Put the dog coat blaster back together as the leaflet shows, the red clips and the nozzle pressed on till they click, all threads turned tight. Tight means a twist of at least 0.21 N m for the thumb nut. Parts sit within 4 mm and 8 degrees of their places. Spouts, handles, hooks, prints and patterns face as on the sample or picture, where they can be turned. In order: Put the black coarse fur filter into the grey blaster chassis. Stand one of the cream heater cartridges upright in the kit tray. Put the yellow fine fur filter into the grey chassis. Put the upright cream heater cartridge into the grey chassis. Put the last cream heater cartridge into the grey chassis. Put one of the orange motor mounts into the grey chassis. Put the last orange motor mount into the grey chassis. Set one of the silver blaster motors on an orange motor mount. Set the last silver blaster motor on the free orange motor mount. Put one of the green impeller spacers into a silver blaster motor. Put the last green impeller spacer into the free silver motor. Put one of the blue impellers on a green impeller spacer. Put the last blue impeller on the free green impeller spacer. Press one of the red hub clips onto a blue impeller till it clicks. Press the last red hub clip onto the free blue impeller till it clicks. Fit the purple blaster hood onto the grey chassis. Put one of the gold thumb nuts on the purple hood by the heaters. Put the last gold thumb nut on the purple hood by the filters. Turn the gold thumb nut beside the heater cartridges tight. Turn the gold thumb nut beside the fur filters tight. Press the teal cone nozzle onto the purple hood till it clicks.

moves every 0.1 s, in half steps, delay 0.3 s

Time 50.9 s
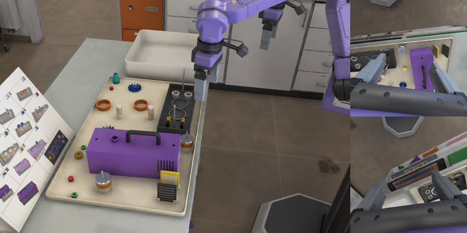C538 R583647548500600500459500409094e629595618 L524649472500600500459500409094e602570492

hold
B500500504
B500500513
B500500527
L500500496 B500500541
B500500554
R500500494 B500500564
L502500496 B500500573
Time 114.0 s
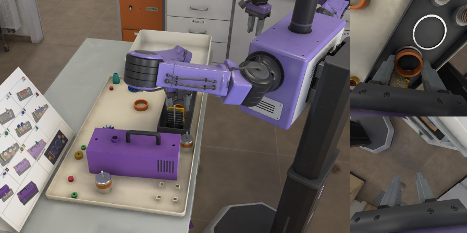C538 R584670614500600500434500575034e666634620 L505710526500600500595500530057e481621453

hold
hold
L500504500500500500511
hold
hold
hold
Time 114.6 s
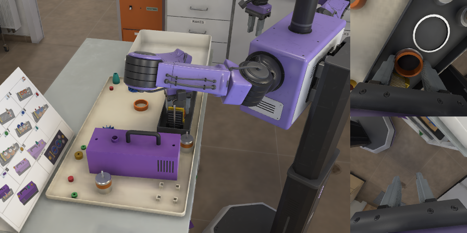C538 R584670614500600500434500575034e666634620 L505712526500600500596500530057e481622453

L502496500
L500486500
L500472500
L500446500
L500420500
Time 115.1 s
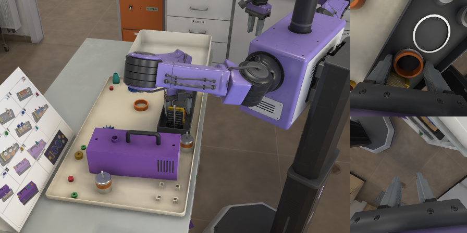C538 R584670614500600500434500575034e666634620 L505712526500600500596500530068e481622454

L500394500
L500382500
L500386500
L500400500
L500428500
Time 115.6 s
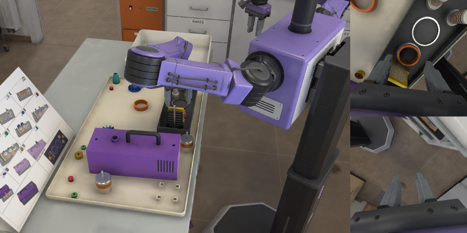C538 R584670614500600500434500575034e666634620 L505695526500600500596500530068e483615449

L500452500
L500476498
L500490500
L500498500
hold
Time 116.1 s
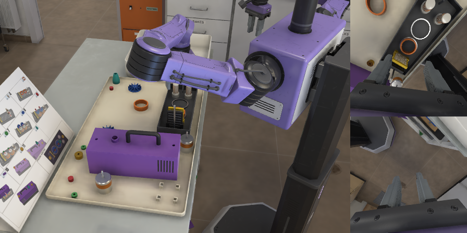C538 R584670614500600500434500575034e666634620 L505680526500600500595500530068e486609446

hold
B500500504
B500500517
B500500536
R498500498 L498500496 B500500554
B500500565
